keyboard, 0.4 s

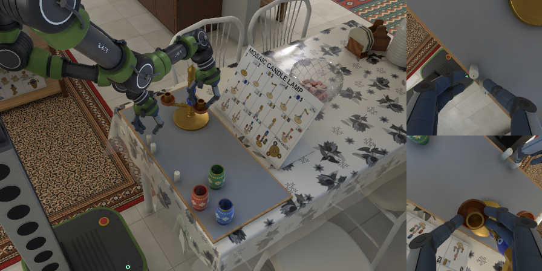R 25 946 1085, -17 98 -11, -95 -13 28, 34, tips 0 -26 145, 12 24 146, -12 25 147. L -170 1035 1019, 0 100 0, 98 0 -22, 29, tips 0 23 146, 12 -23 147, -12 -23 147. Base. Camera 1892, 2 72 69, 100 -3 0

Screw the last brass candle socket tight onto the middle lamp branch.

R> f1 q2
